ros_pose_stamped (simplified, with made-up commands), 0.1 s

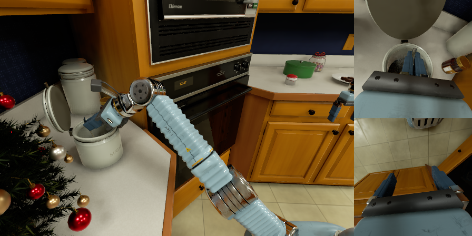R 424 -202 926, 0 0 -100, 0 100 0, 94. L 191 801 1039, 14 84 -53, 99 -7 15, 8. Camera -270 540 1335, 86 0 -51, 0 -100 0
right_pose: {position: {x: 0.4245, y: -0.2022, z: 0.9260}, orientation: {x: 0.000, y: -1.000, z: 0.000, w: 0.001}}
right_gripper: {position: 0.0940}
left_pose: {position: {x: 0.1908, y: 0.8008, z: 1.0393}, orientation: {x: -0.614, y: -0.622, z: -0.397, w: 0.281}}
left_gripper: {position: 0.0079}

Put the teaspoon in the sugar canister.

right_pose: {position: {x: 0.4246, y: -0.2020, z: 0.9259}, orientation: {x: 0.000, y: -1.000, z: 0.000, w: 0.001}}
left_pose: {position: {x: 0.1913, y: 0.8012, z: 1.0390}, orientation: {x: -0.615, y: -0.621, z: -0.396, w: 0.281}}
left_gripper: {position: 0.0299}
